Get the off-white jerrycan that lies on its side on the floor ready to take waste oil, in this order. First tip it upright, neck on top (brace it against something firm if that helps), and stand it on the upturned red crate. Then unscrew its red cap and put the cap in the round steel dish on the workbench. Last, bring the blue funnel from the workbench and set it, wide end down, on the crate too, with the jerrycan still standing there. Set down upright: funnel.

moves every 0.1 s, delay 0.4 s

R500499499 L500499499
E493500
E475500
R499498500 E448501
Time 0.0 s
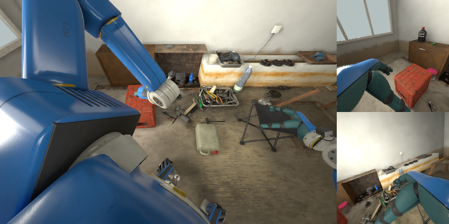C553 R607602321440554559567494574096t515488623i521606624m504606625e606604196 L479602353513582555597500476096t515512623i521394624m504394625e445505334 E541553

E417502
E387502
E363503
E344503
E332503
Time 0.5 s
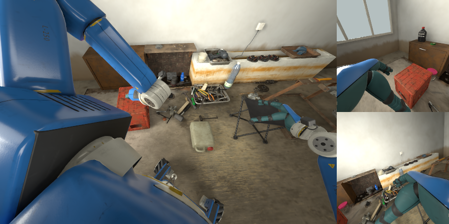C553 R595602333433554551558495582096t515488623i521606624m504606625e609603209 L465602349506582556599500488096t515512623i521394624m504394625e433505327 E534553

E330503
E334503
E347503
E365503
E391502
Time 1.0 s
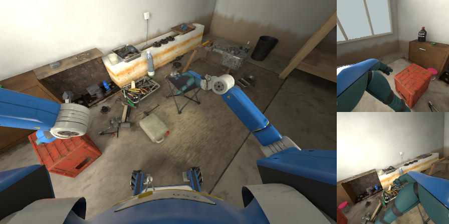C554 R499602371416554492487495599096t515488623i521606624m504606625e594603290 L393602294466582546581500559096t515512623i521394624m504394625e385505256 E491553

E422501
E455501
hold
hold
hold
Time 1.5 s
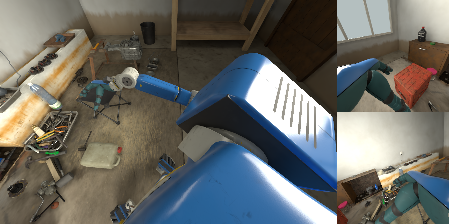C555 R405602334444554437423495564096t515488623i521606624m504606625e530603338 L379602206445582511520500598096t515512623i521394624m504394625e398505172 E449554

hold
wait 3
L501499498501499499500
L502502496502496498500
L504505493505493496500
L507509491508489493500e505503484
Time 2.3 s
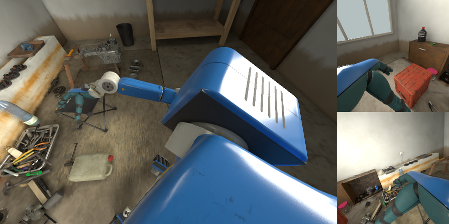C555 R394602323451554431417495555096t515488623i521606624m504606625e518603341 L382602192444582505509500600096t515512623i521394624m504394625e405505162 E443554

L510511490511486491500e507503478
L513514491514482489500e508507474
L516517493518479486500e511510468
L519519499523476484500e514514464
L520518507527474484500e516517462
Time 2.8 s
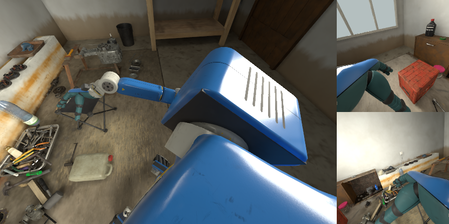C555 R394602323451554431417495555096t515488623i521606624m504606625e518603341 L384605190449586505497492600096t515512623i521394624m504394625e406506157 E443554

L520517516530471483500e516524461
L517514526534468483500e518531459
L512508535538466482500e520537460
L505501542541464483500e522543461
L496493547544462483500e523549464
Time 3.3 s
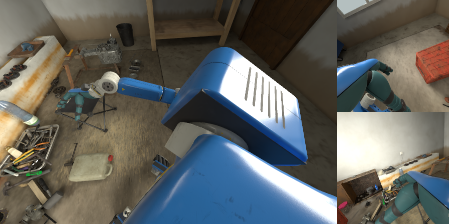C555 R394602323451554431417495555096t515488623i521606624m504606625e518603341 L393614190467592522454463581096t515512623i521394624m504394625e412511141 E443554

L485487548544460483500
L474482544543459482500e521560476
L465481537542458481500e521564482
L459482529541458479500e521568489
L455488521538458477500e519568497
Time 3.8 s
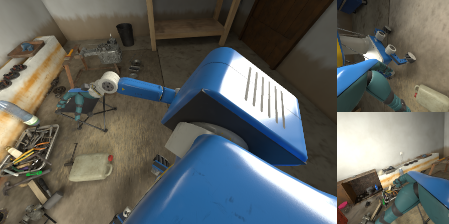C555 R394601323451554431417495555096t515488623i521606624m504606625e518603341 L396615211465572561412453504096t515512623i521394624m504394625e422530122 E443554

L456497515534459475500e518568504
L459508510530462473500e516566511
L464518509527465471500e514563517
L473527511522470470500
L482534515519475468500
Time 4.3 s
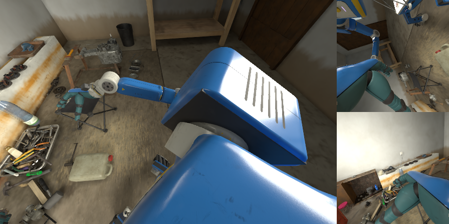C555 R394602323451554432417494555096t515488623i521606624m504606625e518603341 L375607227437544564432510427096t515512623i521394624m504394625e432561114 E443554

L491536519516479469500
L500537523513484470500
L507536527511488472500e507536529
L511532527508491475500e506530528
L514526526506494478500e506525525
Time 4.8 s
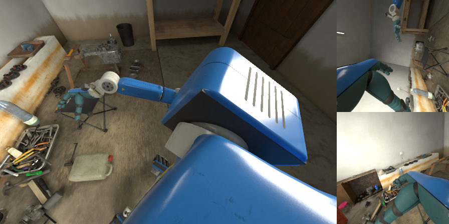C555 R394601323451554432417495555096t515488623i521606624m504606625e518603341 L360620232433557547497562421096t515512623i521394624m504394625e438591123 E443554

L514520523505496482500
L512515520504498486500
L509509514503499491500
L505504507501500495500
hold
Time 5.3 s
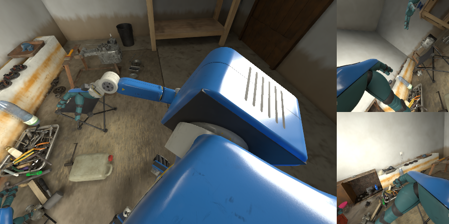C555 R394602323451554432417495555096t515488623i521606624m504606625e518603341 L365638245455576547540565435096t515512623i521394624m504394625e441608137 E443554

hold
hold
hold
L500497500
L500496500
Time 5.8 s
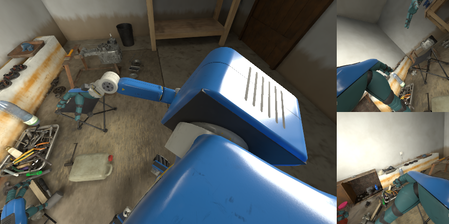C555 R394602323451554431417495555096t515488623i521606624m504606625e518603341 L368642250463579549548561437096t515512623i521394624m504394625e441612142 E443554

hold
L501498499
hold
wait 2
R501498500499500500500
R501495498496501501500
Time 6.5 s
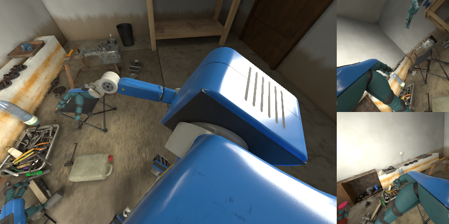C555 R394602323451554431417495555096t515488623i521606624m504606625e518603341 L368641250463579549548561437096t515512623i521394624m504394625e441611141 E443554

R502491497490501502500e503500500
R504485494484502502500e506500501
R506479494478503502500e508499501
R507474493471503503500e510501500
R509468495464504503500e512501500
R511464498459504503500e514501500
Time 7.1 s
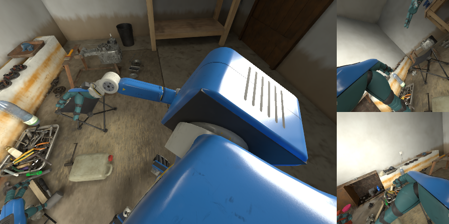C555 R395599322450547427417498556096t515488623i521606624m504606625e518603341 L369641250463579549548561437096t515512623i521394624m504394625e441611141 E443554

R514460501453504502500e515501499
R516458507448503501500e517500499
R518457513444502500500e518500499
R519459520439501500500e519500499
R521463527435500499500e520500498
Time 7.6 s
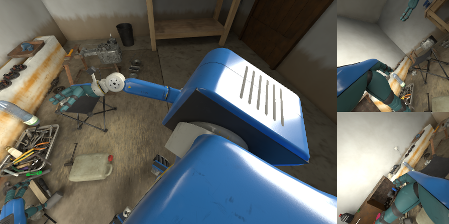C555 R398583319443498418421528554096t515488623i521606624m504606625e524603341 L369641250463579549548561437096t515512623i521394624m504394625e441611141 E443554

R521469533433498498500e520499497
R521477536430497497500e520499497
R521486538428496497500e521499497
R520497537428495497500e521498497
R519506535427494498500e521497496
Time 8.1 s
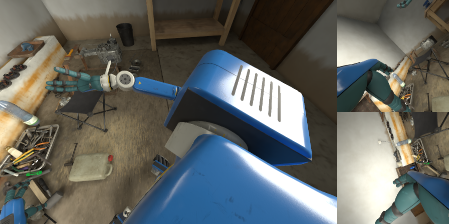C555 R407561330441430460422563505096t515488623i521606624m504606625e533603341 L369641250463579549548561437096t515512623i521394624m504394625e441611141 E443554

R518515530427494498500e521496496
R517522523429494497500e520496497
R516528516430495497500e520495497
R516532508433496497500
R516533501437498497500
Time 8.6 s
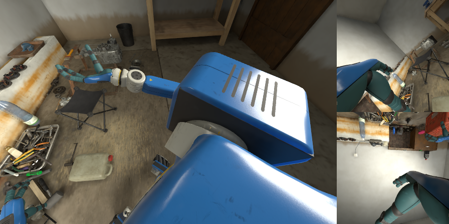C555 R417559352436440548428524435096t515488623i521606624m504606625e544601340 L368641250463579549548561437096t515512623i521394624m504394625e441611141 E443554

R515532494441499496500e516494498
R514530488445500496500e515492499
R514527485451500495500
R514524483456501495500
R513520482462502495500e510496499
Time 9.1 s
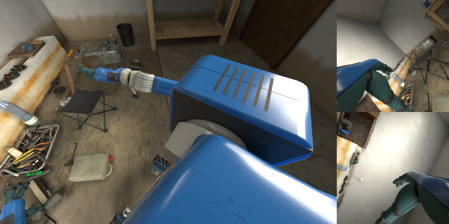C555 R425578359431521569432450447096t515488623i521606624m504606625e554599338 L368641250463579549548561437096t515512623i521394624m504394625e441611141 E443554

R511517483467502495500e508496499
R510513485473502495500e507495500
R508509488479502496500e505496499
R506505492487502497500e503497500
R503502495493501499500 L500499500
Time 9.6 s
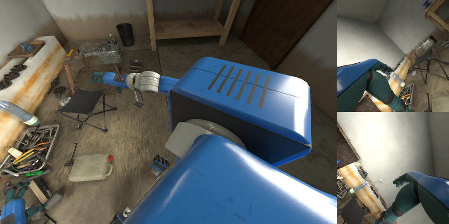C555 R432592350436569533426433498096t515488623i521606624m504606625e561595337 L368641250463579549548561437096t515512623i521394624m504394625e441611141 E443554

hold
hold
hold
hold
hold
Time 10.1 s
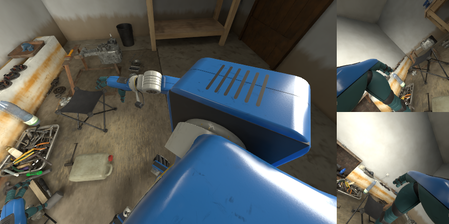C555 R435597344440579514423438518096t515488623i521606624m504606625e563594337 L368642250463579549548561437096t515512623i521394624m504394625e441611141 E443554

R501497499
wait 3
R500499500
R500503500e500503502 L500503500e502507501
R500510500e500510502 L500510500e502513501
R501517499e500518501 L501518499e501520500
R501522499e500523499 L501522499e501523500
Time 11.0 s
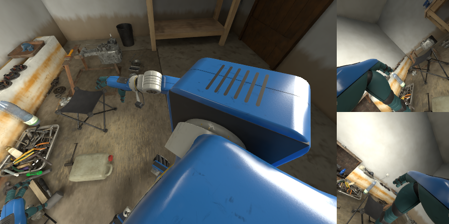C555 R435597344440579514423438517096t515488623i521606624m504606625e563594336 L368642250463579549548561437096t515512623i521394624m504394625e441611141 E443554

R501527499e500526498 L501528500e501525501
R500527500e500525498 L500527500e501524502
R500523500e500523499 L500523500e500523501
R500520500e499522500 L500519500e500522500
R501519499e499522501 L500519500e500521500
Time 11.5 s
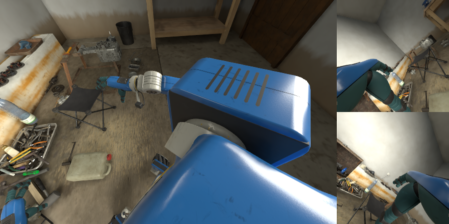C555 R435597344440579514423438517096t515488623i521606624m504606625e563593337 L368642250463579549548561437096t515512623i521394624m504394625e442611142 E443554

R500520499e500522500 L500520500e500522500
R500520500e500522500 L500520499e500522500
R500519500e500521501 L500519500e500521499
R501520500e500521501 L501520500e500522499
R501521499e500522500 L501521500e500523500
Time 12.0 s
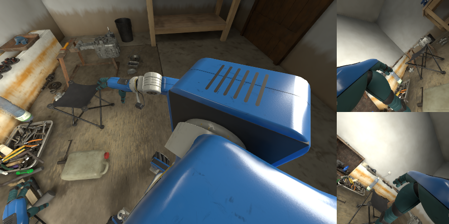C555 R435598344440579514423438517096t515488623i521606624m504606625e563593336 L368643250463579549548561437096t515512623i521394624m504394625e442611142 E443554

R501521499e500523500 L500522499e500523500
R500519499e499522501 L500519500e499522499
R500513500e498518503 L500513500e498519498
R500506500e499510503 Le499511499
Re500503501 L500500499
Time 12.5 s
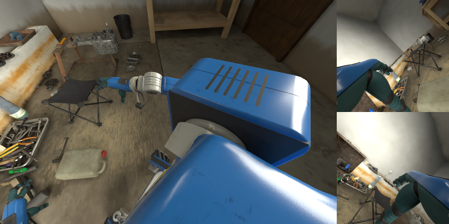C555 R435598344440579514423438517096t515488623i521606624m504606625e563593336 L368643250463579549548561437096t515512623i521394624m504394625e442611142 E443554

hold
hold
L500500500
hold
B500498501
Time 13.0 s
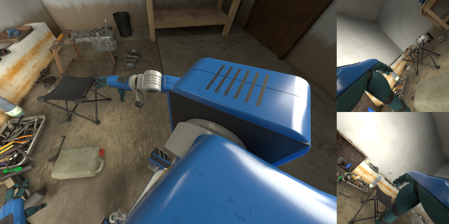C555 R435596344440579514423438517096t515488623i521606624m504606625e563593337 L368641250463579549548561437096t515512623i521394624m504394625e441612142 E443554

B499492506
B498482514
B498471523
B498460531
R501500502499500500500 B497450538
B497443544
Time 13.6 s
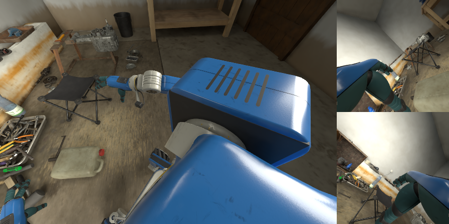C555 R435596345440579514423438517096t515488623i521606624m504606625e563594337 L369642250463579549548561437096t515512623i521394624m504394625e441612142 E443554

B497437549
R501499500 B497433552
B496430554
B497430555
B497432554
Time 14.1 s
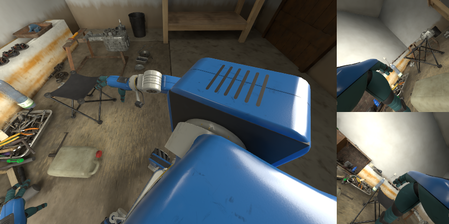C555 R435596345440579514423439518096t515488623i521606624m504606625e563593334 L369641251463579549548561437096t515512623i521394624m504394625e438612141 E443554

B497435551
B497439548
B497446542
B497454536
B498463529
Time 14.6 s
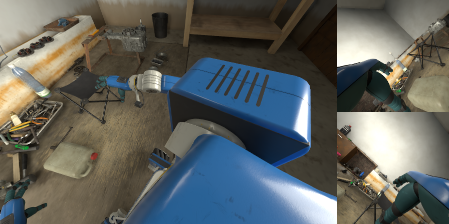C555 R435596344440579514423439518096t515488623i521606624m504606625e563593333 L368641250463579549548561437096t515512623i521394624m504394625e438612140 E443554

B498473521
B499484512
hold
hold
hold
